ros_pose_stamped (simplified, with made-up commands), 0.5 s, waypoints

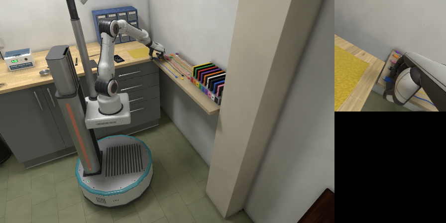R 465 514 898, 1 16 -99, 96 28 5, 13, tips 24 42 154, 25 91 156, 9 62 105, -14 57 94, -30 55 85. Base. Camera 232 -1282 1728, 14 78 -61, 98 -18 -1
pose: {position: {x: 0.4651, y: 0.5145, z: 0.8985}, orientation: {x: -0.597, y: -0.798, z: -0.065, w: 0.045}}
gripper: {position: 0.0131}
thumb: {thumb_x: 0.0244, thumb_y: 0.0419, thumb_z: 0.1543}
index: {index_x: 0.0246, index_y: 0.0908, index_z: 0.1564}
middle: {middle_x: 0.0086, middle_y: 0.0617, middle_z: 0.1051}
ring: {ring_x: -0.0141, ring_y: 0.0568, ring_z: 0.0940}
little: {little_x: -0.0305, little_y: 0.0553, little_z: 0.0848}
base: {forward: 0.0000, left: 0.0000, turn_left: 0.000}

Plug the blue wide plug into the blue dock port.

pose: {position: {x: 0.4629, y: 0.5145, z: 0.9010}, orientation: {x: -0.598, y: -0.798, z: -0.063, w: 0.047}}
gripper: {position: 0.0044}
thumb: {thumb_x: 0.0254, thumb_y: 0.0495, thumb_z: 0.1518}
index: {index_x: 0.0257, index_y: 0.0839, index_z: 0.1538}
middle: {middle_x: 0.0086, middle_y: 0.0617, middle_z: 0.1006}
ring: {ring_x: -0.0141, ring_y: 0.0568, ring_z: 0.0900}
little: {little_x: -0.0295, little_y: 0.0563, little_z: 0.0808}
base: {forward: 0.0002, left: -0.0002, turn_left: 0.000}
